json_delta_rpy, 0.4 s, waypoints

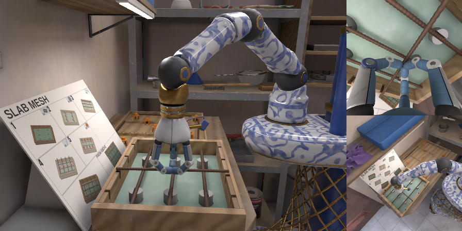R 482 423 70, 0 1 -100, 0 100 1, 1, tips 0 -13 131, 5 4 132, -5 4 132. Base. Camera 448 1049 390, 5 -96 -26, -100 -5 1

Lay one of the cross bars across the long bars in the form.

{"arm": {"position": {"x": -0.1, "y": -0.5, "z": -20.4}, "rotation": {"roll": -0.2, "pitch": -0.4, "yaw": -1.0}, "grip": 0.10, "thumb": {"thumb_x": 0.0, "thumb_y": 17.5, "thumb_z": -14.3}, "index": {"index_x": -22.2, "index_y": -13.8, "index_z": -26.6}, "middle": {"middle_x": 22.0, "middle_y": -14.0, "middle_z": -26.6}}}
